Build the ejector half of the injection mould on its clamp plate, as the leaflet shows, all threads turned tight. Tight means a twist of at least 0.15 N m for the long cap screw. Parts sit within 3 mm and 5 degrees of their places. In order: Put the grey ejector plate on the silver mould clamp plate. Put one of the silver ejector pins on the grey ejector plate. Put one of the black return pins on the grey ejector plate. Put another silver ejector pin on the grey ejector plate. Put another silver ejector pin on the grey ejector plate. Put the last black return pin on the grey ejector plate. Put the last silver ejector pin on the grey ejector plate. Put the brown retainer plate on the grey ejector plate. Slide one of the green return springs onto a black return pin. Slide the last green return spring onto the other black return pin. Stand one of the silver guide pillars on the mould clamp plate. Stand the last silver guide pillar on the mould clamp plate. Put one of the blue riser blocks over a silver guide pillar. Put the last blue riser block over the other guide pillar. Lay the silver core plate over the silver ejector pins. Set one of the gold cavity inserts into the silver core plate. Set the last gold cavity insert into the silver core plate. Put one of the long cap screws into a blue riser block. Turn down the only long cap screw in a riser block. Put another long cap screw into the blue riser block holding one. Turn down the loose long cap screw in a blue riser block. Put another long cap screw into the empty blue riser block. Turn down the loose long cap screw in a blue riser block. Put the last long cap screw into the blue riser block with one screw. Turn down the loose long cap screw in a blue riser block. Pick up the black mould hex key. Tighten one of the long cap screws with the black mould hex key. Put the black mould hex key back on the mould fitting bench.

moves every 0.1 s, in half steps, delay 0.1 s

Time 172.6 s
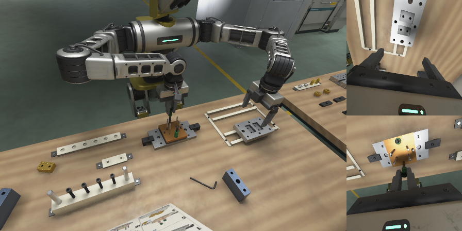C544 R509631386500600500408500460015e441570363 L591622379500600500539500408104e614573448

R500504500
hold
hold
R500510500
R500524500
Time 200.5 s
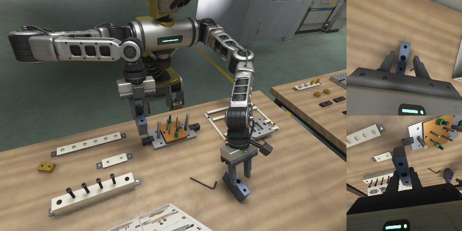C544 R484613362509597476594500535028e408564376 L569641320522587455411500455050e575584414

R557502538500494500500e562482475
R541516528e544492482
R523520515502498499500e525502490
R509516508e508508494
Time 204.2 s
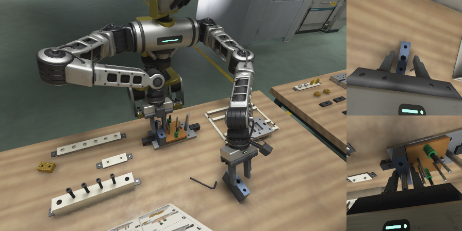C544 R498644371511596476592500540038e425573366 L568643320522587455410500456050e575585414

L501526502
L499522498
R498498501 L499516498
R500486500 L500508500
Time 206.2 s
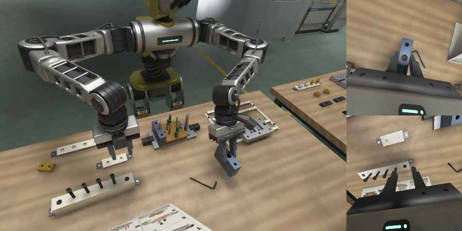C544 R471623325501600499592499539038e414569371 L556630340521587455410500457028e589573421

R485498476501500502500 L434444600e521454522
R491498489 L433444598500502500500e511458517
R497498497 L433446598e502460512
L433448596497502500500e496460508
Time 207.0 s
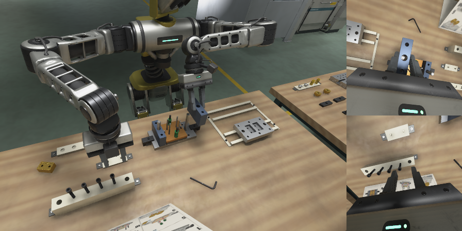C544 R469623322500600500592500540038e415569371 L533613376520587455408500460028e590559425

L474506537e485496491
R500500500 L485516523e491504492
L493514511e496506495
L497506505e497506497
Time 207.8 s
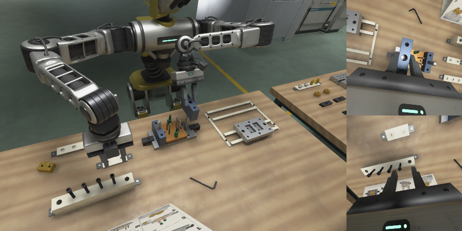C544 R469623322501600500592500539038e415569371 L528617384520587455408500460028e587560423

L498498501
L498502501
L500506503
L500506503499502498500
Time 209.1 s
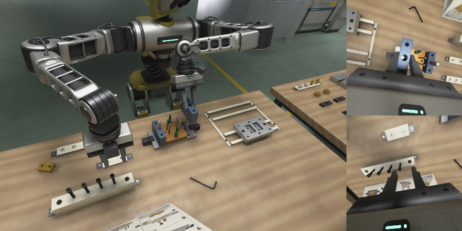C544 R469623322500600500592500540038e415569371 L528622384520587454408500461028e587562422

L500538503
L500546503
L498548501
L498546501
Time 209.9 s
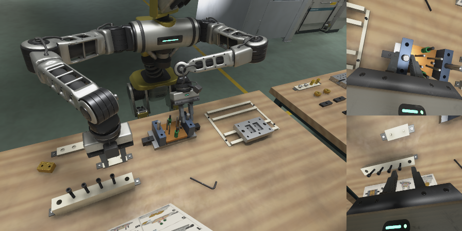C544 R469623322500600500592500539038e415569371 L528641384520587454408500461028e585573419

L500508503
L500502503
hold
hold
L498494501
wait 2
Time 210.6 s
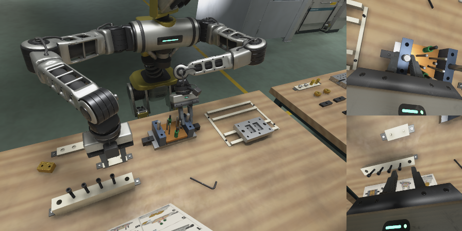C544 R469623322500600500592500539038e415569371 L528643384520587454408500461028e585575419

hold
L500500500500500500510
hold
hold
hold
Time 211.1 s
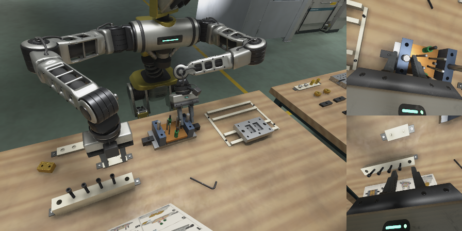C544 R469623322501600500592500539038e415569371 L527643383520587454408500461038e585574419

R505500503500498500540 L501496502
R520502509497492500540 L501480502
R540504517496486498540 L500458500
R560508529492478496532 L500436500
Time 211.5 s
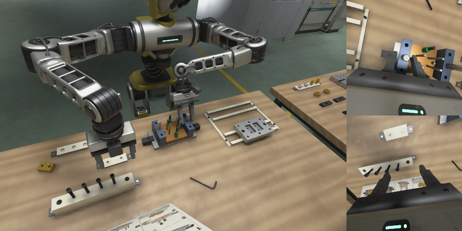C544 R473623324501600498590500544096e416569370 L528639384520587454408500461038e586572419

R579510536489472493500 L503424500501498502540
R596512545488466492500 L510426502503494503540
R609512551487460490500 L528440506507488502540
R615512553487458487500e549498484 L553464508512476505539
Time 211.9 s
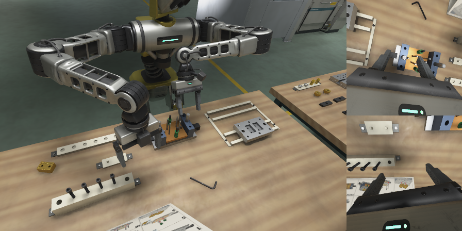C544 R489625331507599491579500562110e420570368 L529625384520588456409499458078e587566422

R617512554489460486500e554496484 L580486512517462512500
R617512554489460486500 L602506515521452516500
R615514556490458485500 L615520520524446519500
R615514556492458484500 L617526520523442522500
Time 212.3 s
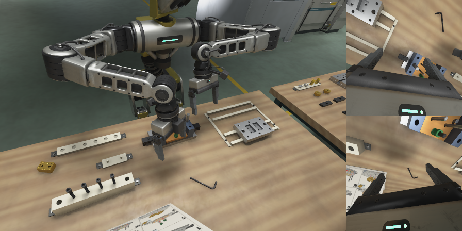C544 R514628343519597486556500583110e431569365 L547623387522594474425499434110e598565430

R616512557492458484500 L619524519520440525500e565528576
R616512557493460482500 L618524518517440527500e557526580
R615512559496460483500 L616524516514442530500e550524583
R615512559496458483500 L615524514511442530500
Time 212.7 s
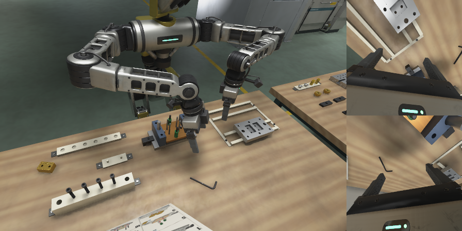C544 R539631355534593490529500596110e446573363 L572629391509600496461500408110e612572446

R616510560498458481500 L614522513507442531500
R616510560498460481500 L614522513504442530500
R615512561500460482500 L614524510500442531500
R615512561502458483500e587530527 L612526507497444531500
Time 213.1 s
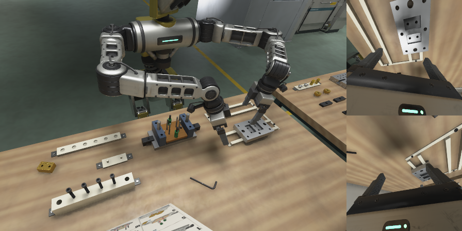C544 R567634369549587503495500600110e468581365 L600634393483599499508500400110e621579465

R611512559503460482500 L599530504494450528500
R604512555503462482500 L577538502495462519500
R589518549503468485500 L551544502496474511500
R566532537504476489500 L526538500497486505500e501508507
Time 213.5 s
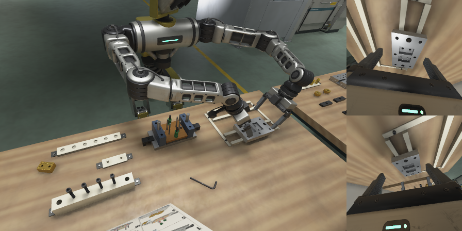C544 R589637381556581519467500594110e486589373 L617642394469594489537501407110e622584471

R542542523502484493500 L510528500
R519538508 L502512499
R507528502 L500504500500500500500
R502514499
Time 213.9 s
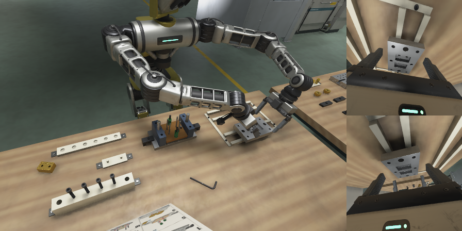C544 R595644384556579524460500592110e492594378 L618646394469594487539500408110e622585471

R500504500500500500500
hold
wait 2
R500510497 L497510500
R500522497 L497520500
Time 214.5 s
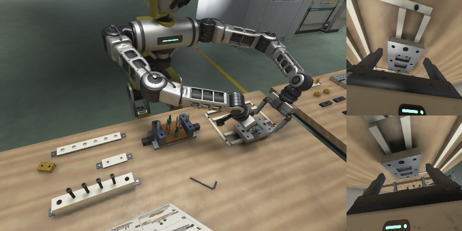C544 R595645384557579524460500592110e493595379 L618646394469594487539500408110e622585471

R499530498 L499528498
R499530498 L500528500
R500526500 L500526500
R500518500 L500520500
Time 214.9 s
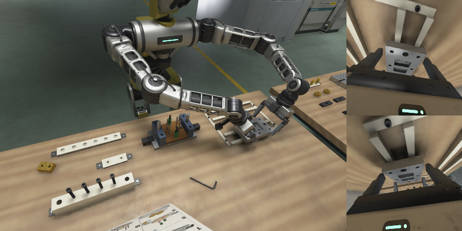C544 R595651384557579524460500592110e493598380 L618652394468594487539500408110e622587471

R500510500 L500510500
hold
hold
R500500500500500500460 L500500500500500500460
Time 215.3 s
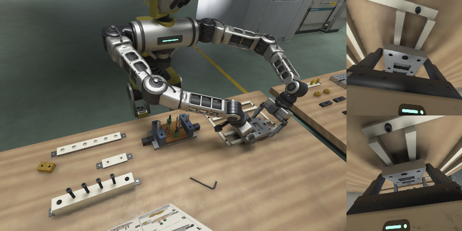C544 R595653384557579524460500592110e493599380 L618653394468594487539500408110e622588470

R500500500500500500460 L500500500500500500460
R500500500500500500460 L500500500500500500460
R500500500500500500490 L500500500500500500490
R500498500500500500490 L500498500500500500490
R500488500500500500490 L500488500500500500490
R500476500 L500476500
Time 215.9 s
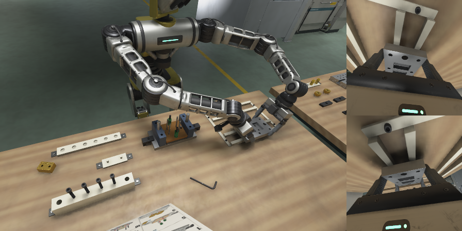C544 R595653384556579525460500592096e493599380 L618653394469594487539500408096e622588471

R500454500 L500454500
R497436500 L497434500
R485426497 L486424499
R471432496 L472430497
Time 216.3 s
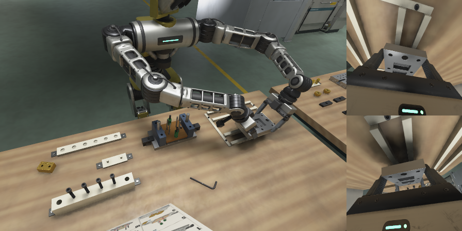C544 R594643384556579525460500592096e491594377 L617643394469594487539500408096e622585472

R448442493 L449440495e503474503
R428454491 L430452493
R413462488 L416460491
R406470489 L407468491
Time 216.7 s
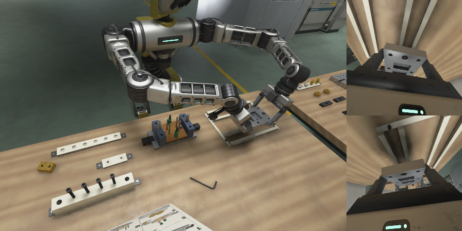C544 R581633382556579525460500592096e477588369 L604634392469594487540500408096e622581471

R403474489 L404472490
R402474487 L404472490
R402474487 L404472490e493488469
R402474487 L404474490e491486464
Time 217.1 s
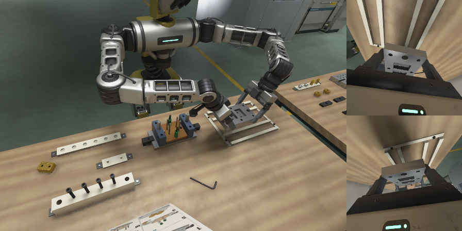C544 R560629380556579525460500592096e457586363 L583630390469594487540500408096e621579466

R402474487 L404474490e487486456
R402474487 L404474490e485486453
R402474487 L406472489e481484448
R402476487 L404474490e477482447
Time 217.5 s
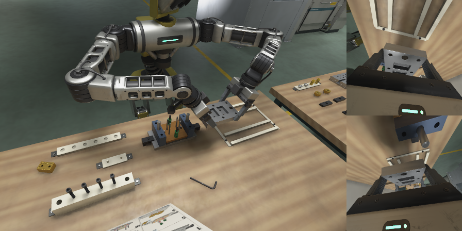C544 R543625378556579525460500592096e442585362 L565626388469594487540500408096e619577459

R403474486 L406472489
R402474487 L404474490
R403474486e407492535 L406472489
R405478488e409492541 L407476491
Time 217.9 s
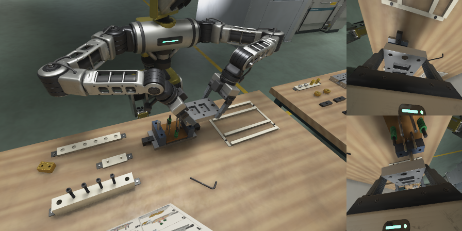C544 R520621375556579525460500592096e417584369 L543622385469594487540500408096e611572443

R413486488e420494542 L416484491
R424498490500500500500e432496540 L427496493
R444508492 L445506493
R459516494 L462516495
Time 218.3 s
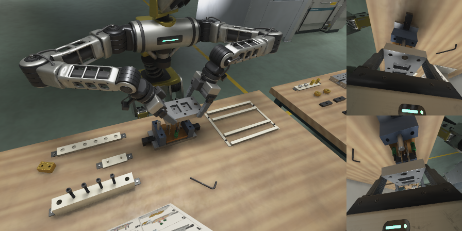C544 R506620374556579525460500592096e406583375 L528621384469594487540500408096e604570435

R477520498 L479518499
R490516498 L491514502
R496506498 L498504501
hold
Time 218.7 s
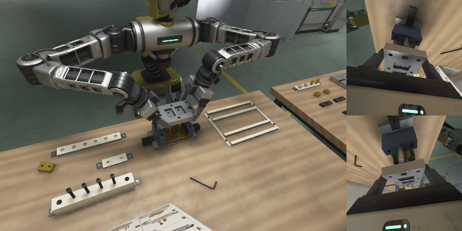C544 R502625373556579525460500592096e401584379 L524626383469594487540500408096e601572431

R497494500
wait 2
R497500500 L500498503
R497506500 L498502501
R497508500 L498506501
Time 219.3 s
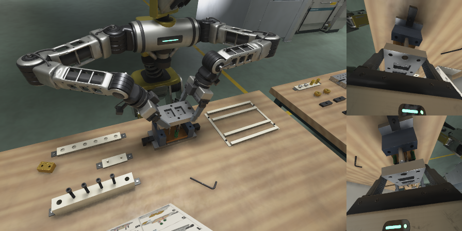C544 R502625373556579525460500592096e401585379 L524626383469594487540500408096e601573431

R497506500 L500504500
R498506501500500497500 L500504503
R498504501 L500502503
R498500501 L500498503
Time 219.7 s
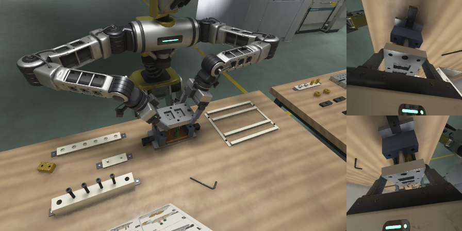C544 R501628373557579525460500592096e401585379 L524629383469594487540500408096e601574431

R498496501500500500500
R498494501
hold
hold
R500504500 L501502502
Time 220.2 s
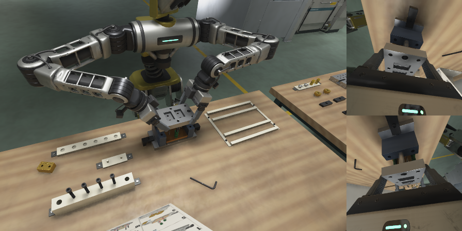C544 R501629373557579525460500592096e401586379 L524630383469594487540500408096e601575431

R498514501 L501512502
R498522501 L500520503
R498522501 L500520503
R498520501 L500518503
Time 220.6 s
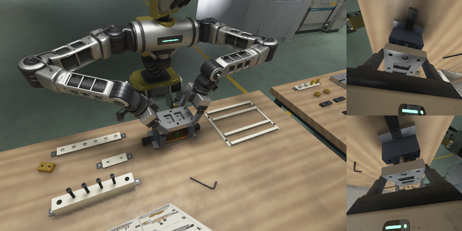C544 R501634373557579525460500592096e401587379 L524635383469594487540500408096e601578431

R498518501 L500516503
R498514501 L500512503
R497510500 L500508503
hold
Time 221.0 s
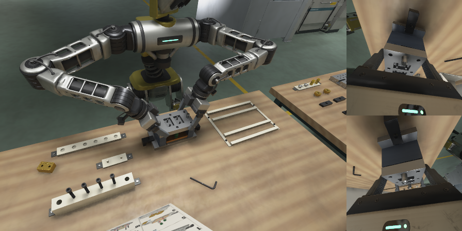C544 R501638373557579525460500592096e401589379 L524639383469594487540500408096e601580430

hold
hold
R498494501 L501494502
hold
L501494502500500500500
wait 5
R500500503500500500510 L500500500500500500510
hold
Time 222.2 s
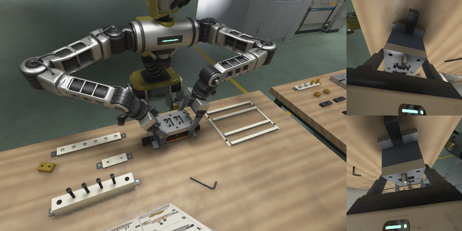C544 R502638373557578525460500592106e401589379 L524639383469594486540500408106e601580430

R498502501 L500502503
hold
R500498500 L500498503
R500484500 L501486502
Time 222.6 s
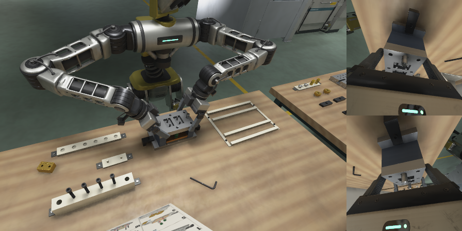C544 R501638373557578525460500592106e401589379 L524639383469594487540500408106e601580430

R497470500 L504470502499502498500
R488458495498502501500 L512458505500502497500
R473454489498504504460 L526454513502500496500
R450466479496506508460 L550458521504498492500
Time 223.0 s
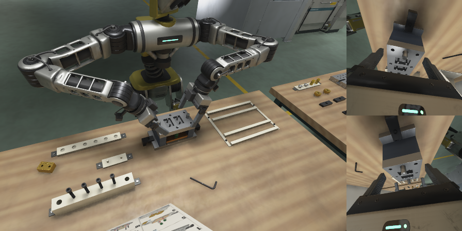C544 R500631372557579524461500592106e400587380 L526632384470594487539500408106e602577431

R427484467496510514460 L573468533505500488500
R407502459494512518479 L593478541507500484500e541476557
R395514454492514519500 L604486545509500482500e543480565
R388520452494516521500 L608490546510500481500e540484568
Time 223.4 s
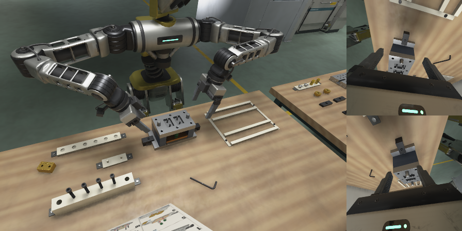C544 R483629365550585516468500595058e392584387 L543626391479597490540499408106e609572440

R387520453495516522500 L609490548510500481500e536490569
R387518453495516522500 L605490546509500482500e530490568
R387518453495514522500 L598492541507500484500
R385520454495514522500 L580494535506500485500
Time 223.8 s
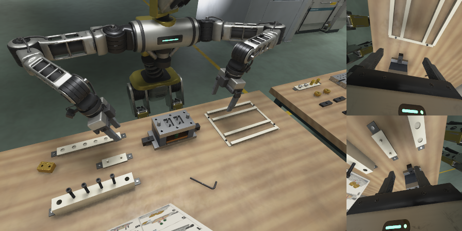C544 R459633356538592508479500598052e384581398 L565624401491600496539500408106e617570455

R387520453496516524500 L564494528505500488500
R387518453498516523500 L546496519505500491500
R387518453498516523500 L530498512
R385518454498516523500 L514500504502500496500
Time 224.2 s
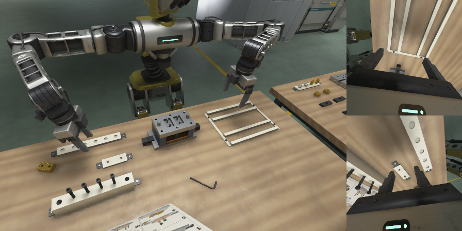C544 R434637346523597502491500600052e381580403 L577623406499600499539500408106e620570464

R386518456498514523500 L504500502
R392522456499514521500
R403528460501514520500
R425536471500510516500
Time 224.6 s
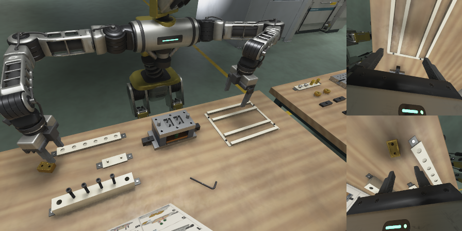C544 R411641337508600500502499600052e381580404 L578623406500600500539500408106e620570465

R448542481499506511500
R473538489498504507500
R491528495
R499514498
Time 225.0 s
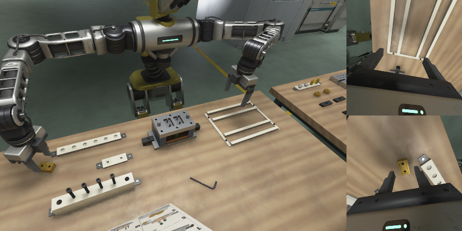C544 R401649333501600500506500600052e382581402 L578623406500600500539500408106e620570465

hold
hold
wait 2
R500510500501498502500
R502520499
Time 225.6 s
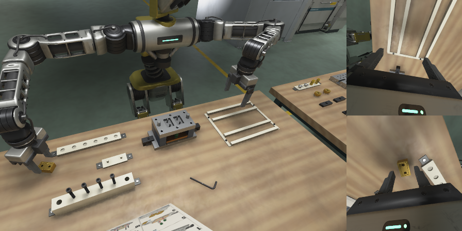C544 R401651333500600500506500600052e382581401 L578623406500600500539500408106e620570465

R502524499
R502520499
R500512500
R500504500500498500460
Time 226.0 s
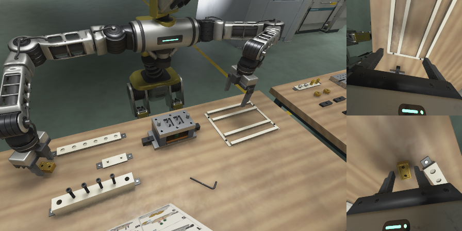C544 R401655333500600500505500600052e383582400 L578623406500600500539500408106e620570465

R498500501500498500460
R500500500500500500460
R500500500500500500490
R500496500500500500490
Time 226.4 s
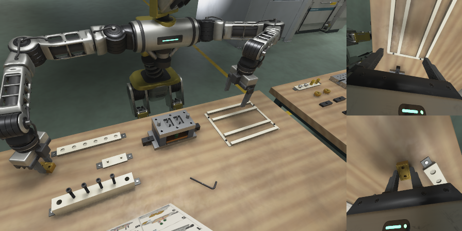C544 R401655333500600500505500600030e383582400 L578623406500600500539500408106e620570465

R503484500500502500490
R508468504
R526454510500508500500
R546446519500514500500
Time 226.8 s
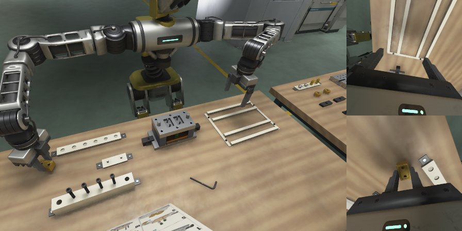C544 R402651334500600500506500600030e382582401 L578623406500600500539500408106e620570465

R570450528500520500500
R590458538500526500500
R604466542500530500500
R608470544502532499500
